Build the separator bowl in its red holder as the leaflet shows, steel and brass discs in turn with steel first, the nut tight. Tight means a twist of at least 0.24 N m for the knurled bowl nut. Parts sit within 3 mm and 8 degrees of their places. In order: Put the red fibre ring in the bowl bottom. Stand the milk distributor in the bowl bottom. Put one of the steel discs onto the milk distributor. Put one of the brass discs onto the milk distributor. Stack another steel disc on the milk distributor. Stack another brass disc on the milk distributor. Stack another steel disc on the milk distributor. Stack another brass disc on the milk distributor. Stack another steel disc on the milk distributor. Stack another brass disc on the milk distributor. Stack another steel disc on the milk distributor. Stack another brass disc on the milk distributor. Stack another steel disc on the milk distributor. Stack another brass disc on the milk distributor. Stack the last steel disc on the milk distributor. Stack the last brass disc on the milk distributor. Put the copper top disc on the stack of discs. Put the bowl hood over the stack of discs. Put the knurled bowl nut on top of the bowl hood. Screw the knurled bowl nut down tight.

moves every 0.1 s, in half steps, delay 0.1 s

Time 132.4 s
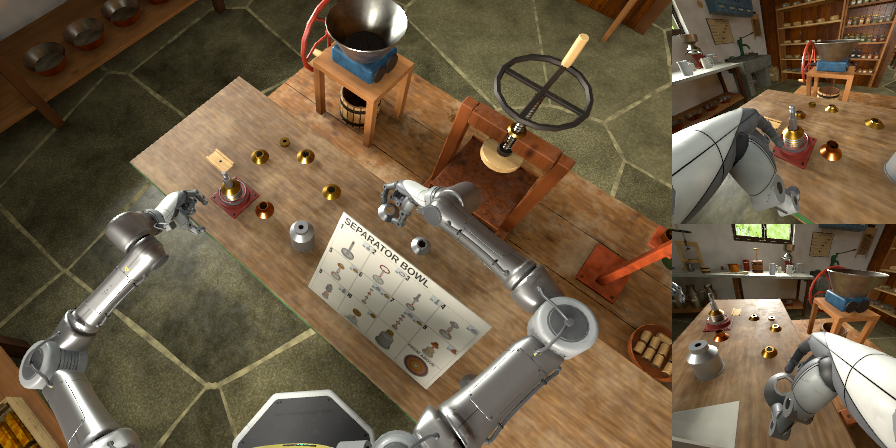C566 R534750373453586481466503594031t514518626i517582624m507549568r489546560e603689280 L407752369549587505507502400042t512489631i516409632m507453580r489457571e339739268

R405462536502514500500t503529491 L499498494498502498500
R405464534502514500500t503529491
R403466530500514500500t503529491e439478551
R402466528500514500500t503529491e435476549
R402466526502516500500t503529491
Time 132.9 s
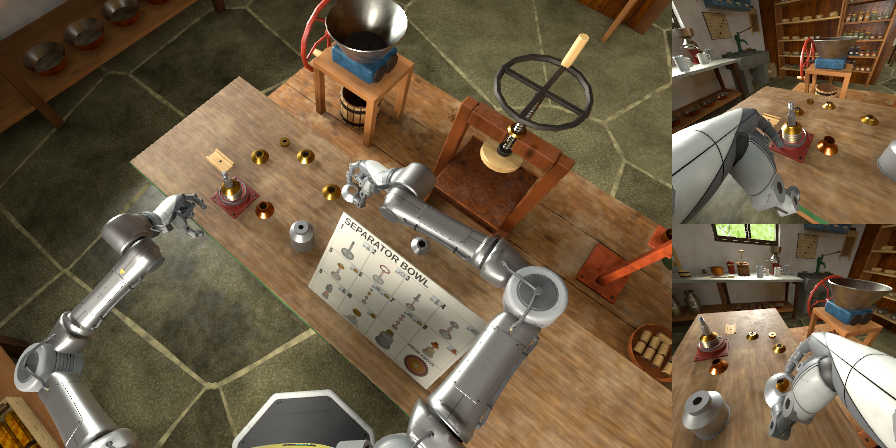C566 R508741383452587487478503598031t514518625i517582624m507549568r489546560e589682293 L407752367550587503506500400042t512489631i516409632m507453580r489457571e338738267

R400470524502516500500t503529491i503475491
R400474522502516502500t503529491
R398478521500518502500t503529491
R397482519500520500500t503529491e416500543
R395484515502520500500t503528491e410496540
